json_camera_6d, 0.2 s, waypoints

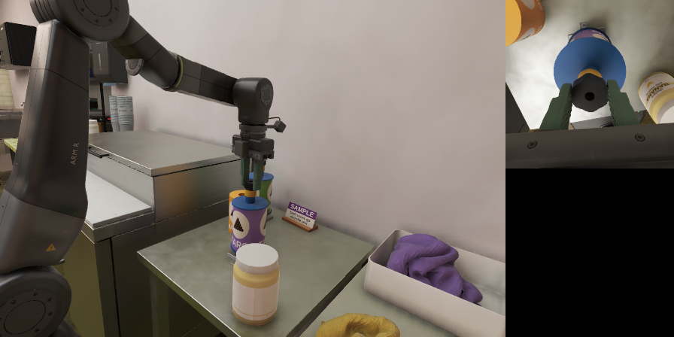R -5 38 725, -4 97 26, 65 22 -73, 37. Base. Camera 438, 4 -97 -26
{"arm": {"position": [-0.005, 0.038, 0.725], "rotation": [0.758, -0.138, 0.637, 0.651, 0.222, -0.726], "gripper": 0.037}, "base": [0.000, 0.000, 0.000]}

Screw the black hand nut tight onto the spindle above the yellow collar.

{"arm": {"position": [-0.005, 0.038, 0.726], "rotation": [0.967, -0.026, 0.255, 0.253, 0.258, -0.932], "gripper": 0.023}, "base": [0.000, 0.000, 0.000]}
